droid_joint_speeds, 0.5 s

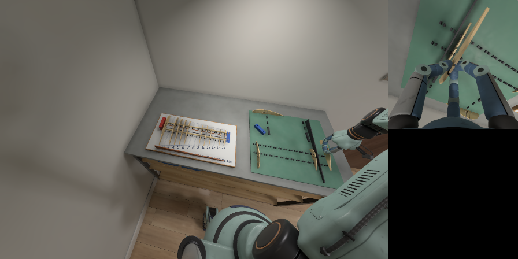R joints 40 47 81 0 47 -130, 452 -399 111, 0 -6 -100, 0 100 -6, 0, tips 0 -10 146, 6 5 145, -5 5 145. Torso joints 319. Base. Camera 37 224 737, 53 11 -84, 20 -98 0

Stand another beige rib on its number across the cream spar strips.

[-0.44, -0.33, 0.64, -0.06, -0.31, 0.49, 0.99, 0.000, 0.000, 0.000, 0.000, 0.000, 0.000, 0.000, 0.000, 0.000, 0.000, 0.000, 0.000, 0.000]
